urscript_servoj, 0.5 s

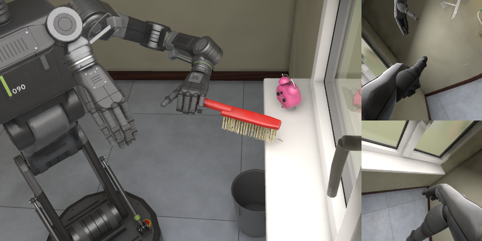R joints 118 7 -89 95 -99 91 -93, 430 73 270, 0 0 -100, 100 0 0, 96, tips 15 -12 123, 21 106 124, 4 106 125, -13 107 122, -28 104 102. L joints -20 47 28 116 113 -65 -57, 337 298 57, 28 -51 -81, -48 66 -58, 0, tips 65 -95 80, 22 -45 68, 5 -41 66, -12 -42 68, -29 -51 78. Torso joints 386. Camera 1033 -142 867, -60 37 -70, 61 79 -10
servoj([2.0646, 0.1293, -1.5490, 1.6523, -1.7210, 1.5849, -1.6212]) # right
rq_move(0) # right
set_thumb([0.015, -0.012, 0.123]) # right
set_index([0.021, 0.106, 0.124]) # right
set_middle([0.004, 0.106, 0.125]) # right
set_ring([-0.013, 0.107, 0.122]) # right
set_little([-0.028, 0.104, 0.102]) # right
servoj([-0.3492, 0.8127, 0.4846, 2.0313, 1.9756, -1.1290, -0.9905]) # left
rq_move(255) # left
set_thumb([0.065, -0.095, 0.080]) # left
set_index([0.022, -0.045, 0.068]) # left
set_middle([0.005, -0.041, 0.066]) # left
set_ring([-0.012, -0.042, 0.068]) # left
set_little([-0.029, -0.051, 0.078]) # left
set_torso([0.386])

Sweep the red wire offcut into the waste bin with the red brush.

servoj([2.0649, 0.1296, -1.5488, 1.6531, -1.7208, 1.5850, -1.6207]) # right
servoj([-0.2730, 0.7379, 0.4122, 1.8976, 2.0721, -1.2280, -1.1859]) # left
set_thumb([0.064, -0.095, 0.080]) # left
set_index([0.022, -0.045, 0.065]) # left
set_middle([0.005, -0.042, 0.062]) # left
set_ring([-0.012, -0.043, 0.064]) # left
set_little([-0.029, -0.050, 0.078]) # left
